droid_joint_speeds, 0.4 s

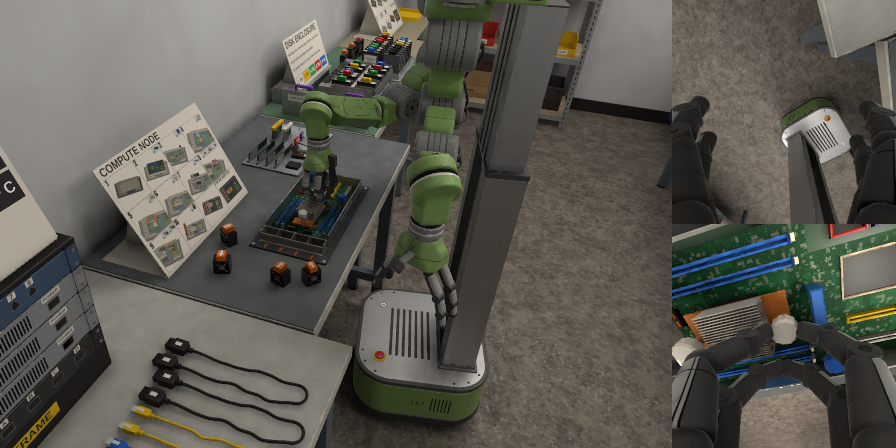R joints -45 -5 47 64 132 137 -71, 364 116 68, -7 3 -100, -41 -91 0, 17, tips 18 -16 145, 18 18 146, -18 4 141, -18 -5 142. L joints 85 -16 78 54 68 -157 127, 115 607 179, 0 0 -100, 81 -58 0, 126, tips 18 74 147, 18 -74 147, -18 -74 147, -18 74 147. Torso joints 753. Base. Camera 197 1362 863, 8 -81 -58, -99 -13 4

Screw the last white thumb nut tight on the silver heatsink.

[0.01, 0.13, -0.32, 0.28, 0.05, -0.05, 1.67, 0.98, 0.000, 0.000, 0.000, 0.000, 0.000, 0.000, 0.000, 0.000, 0.000, 0.000, 0.000, 0.000, 0.00, 0.00, 0.00, 0.00, 0.00, 0.00, 0.00, 0.00, 0.000, 0.000, 0.000, 0.000, 0.000, 0.000, 0.000, 0.000, 0.000, 0.000, 0.000, 0.000, 0.000, 0.000, 0.000, 0.000]
